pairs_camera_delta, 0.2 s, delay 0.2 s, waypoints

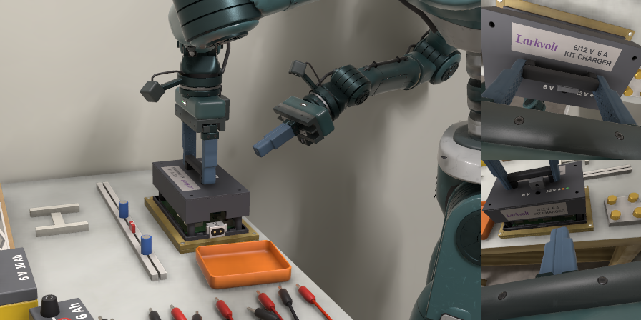R 37 -20 1233, -78 55 -28, -49 -28 82, 0. L -67 11 1132, -3 95 31, -37 -30 88, 84. Base. Camera 451, 3 -95 -30

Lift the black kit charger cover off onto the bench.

R: position x=+0 y=+0 z=+0 rotation rx=+0.1 ry=-0.2 rz=-0.1 grip=+1 | L: position x=-4 y=-35 z=-22 rotation rx=+0.0 ry=-0.1 rz=+0.0 grip=-10 | base forward=-1 left=+0 turn_left=+0.0
